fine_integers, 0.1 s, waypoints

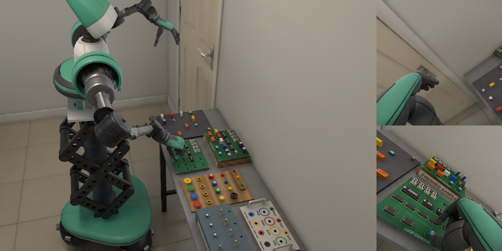R 338 -270 40, 5 5 -100, 100 0 5, 11, tips 15 29 125, 15 65 126, 7 43 73, -10 39 64, -22 39 59. L 399 201 390, 0 0 -100, -100 0 0, 96, tips 15 12 123, 21 -106 124, 4 -106 125, -13 -107 122, -28 -104 102. Base. Camera 30 -1479 1119, 23 77 -59, 96 -27 2
33812,-26952,3997,22155,22163,1113,1054,1487,2873,12468,1539,6514,12562,656,4341,7333,-974,3926,6444,-2151,3930,5940,39944,20103,39018,22216,-22205,-16,9600,1510,1200,12309,2108,-10568,12422,400,-10622,12529,-1252,-10688,12155,-2813,-10439,10221,0,0,0

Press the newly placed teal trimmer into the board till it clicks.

35515,-26803,3997,22081,22465,1288,1080,1494,2869,12470,1524,6496,12557,656,4341,7433,-974,4026,6544,-2137,3957,5891,40043,20140,38987,22216,-22205,-18,9600,1510,1198,12309,2108,-10568,12423,400,-10622,12529,-1252,-10688,12155,-2813,-10439,10221,-39,5,1
